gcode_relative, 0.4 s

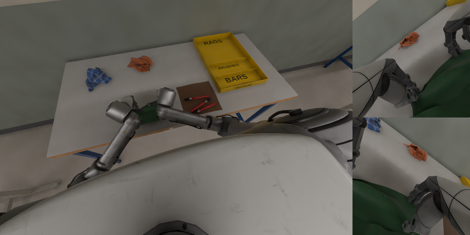R 539 -63 816, 1 3 -100, 100 -7 0, 45, tips 14 20 134, 26 80 136, 7 82 135, -11 43 71. L 534 105 838, 8 -4 -100, -99 7 -8, 0, tips 17 -41 135, 26 -52 135, 6 -51 134, -11 -47 60. Base. Camera 113 -19 1462, 41 -14 -90, -31 -95 0

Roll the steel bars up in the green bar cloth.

T1 G91 G1 X-4.9 Y0.4 Z-0.2 A0.0 B0.0 C0.0 S30.8
T1 M100 (thumb) 0.5 3.3 0.0
T1 M100 (index) -0.4 -7.7 0.0
T1 M100 (middle) 0.0 -5.5 -0.6
